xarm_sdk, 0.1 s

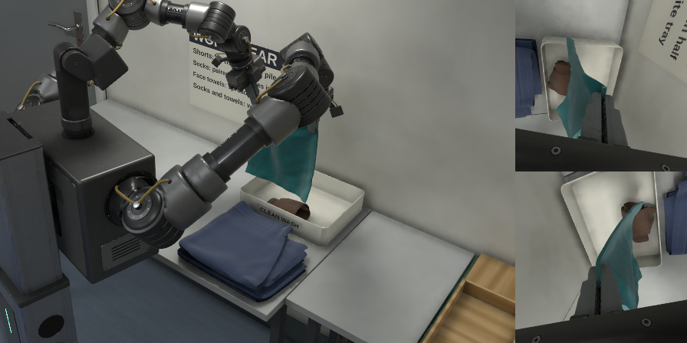R 661 -141 1077, 31 21 -93, -93 -12 -34, 3. L 630 62 1087, 35 -11 -93, 93 12 34, 3. Base. Camera -449 -1092 1847, 58 61 -54, 74 -67 5
right.set_servo_cartesian([660.8, -140.6, 1077.3, -159.9, 8.9, -79.1])
right.set_gripper_position(22)
left.set_servo_cartesian([630.1, 61.9, 1087.0, 160.0, 8.6, 94.5])
left.set_gripper_position(20)
base.move(0.0, 0.0, 0.0)

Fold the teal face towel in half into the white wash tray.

right.set_servo_cartesian([681.2, -157.6, 1072.1, -159.6, 8.3, -78.1])
right.set_gripper_position(0)
left.set_servo_cartesian([645.7, 46.6, 1082.8, 159.9, 8.1, 96.0])
left.set_gripper_position(0)
